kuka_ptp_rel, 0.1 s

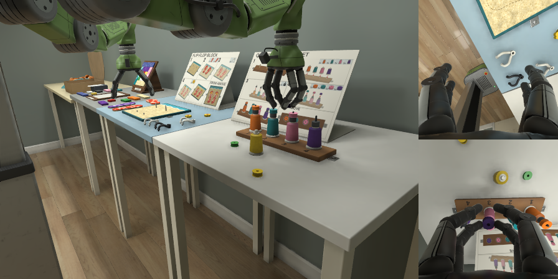R joints -6 -7 77 34 47 -129 -35, 534 -147 142, 0 1 -100, 4 100 1, 18, tips 19 -17 147, 18 17 147, -18 18 147, -18 -18 147. L joints 41 -34 89 49 132 132 -120, 361 442 135, 0 0 -100, 86 -52 0, 126, tips 18 74 147, 18 -74 147, -18 -74 147, -18 74 147. Torso joints 826. Base. Camera -92 -604 297, 59 74 -32, 77 -63 -5

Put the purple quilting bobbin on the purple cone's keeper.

R: PTP_REL {A1 2.57, A2 2.50, A3 -2.03, A4 -0.75, A5 -0.30, A6 0.47, A7 -2.87}
R: GRIP(18.2)
